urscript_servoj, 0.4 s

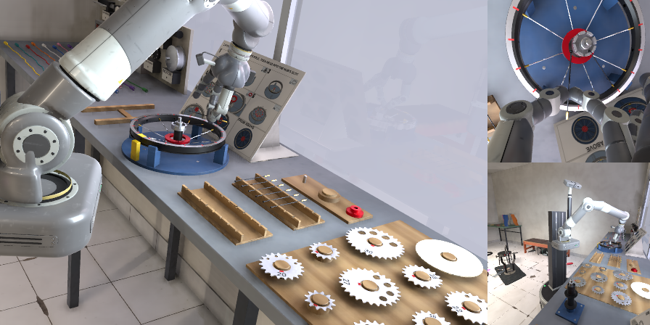R joints -14 39 47 84 -36 83 -61, 426 464 135, -24 14 -96, -7 98 16, 0, tips 0 -12 176, 30 105 171, 0 9 178, -30 110 169. Torso joints 680. Base. Camera 232 -864 552, 21 90 -38, 98 -16 15
servoj([-0.2389, 0.6777, 0.8225, 1.4584, -0.6308, 1.4485, -1.0584])
rq_move(255)
set_thumb([0.000, -0.012, 0.176])
set_index([0.030, 0.105, 0.171])
set_middle([0.000, 0.009, 0.178])
set_ring([-0.030, 0.110, 0.169])
set_torso([0.680])
set_base([0.000, 0.000, 0.0000])

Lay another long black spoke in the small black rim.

servoj([-0.3081, 0.8570, 0.8013, 1.2993, -0.6036, 1.5830, -1.0840])
set_thumb([0.000, -0.008, 0.174])
set_middle([0.000, 0.003, 0.175])
set_ring([-0.030, 0.115, 0.166])
set_base([0.000, 0.000, 0.0005])
